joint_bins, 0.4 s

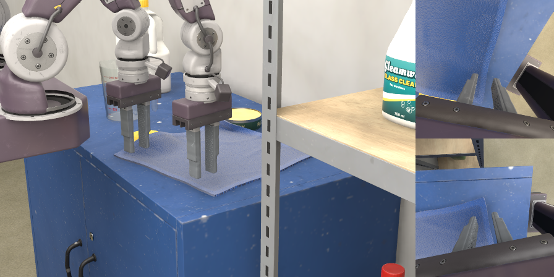R joints 12 33 127 0 20 -113, 353 -249 928, 0 0 -100, -98 -19 0, 30. L joints -43 38 117 0 25 -34, 309 -42 925, -1 0 -100, -97 -24 0, 30. Torso joints 727. Camera -282 -1331 1425, 48 81 -33, 86 -52 -2

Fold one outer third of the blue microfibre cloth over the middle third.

128 132 127 129 127 123 63 127 130 129 126 126 129 62 128
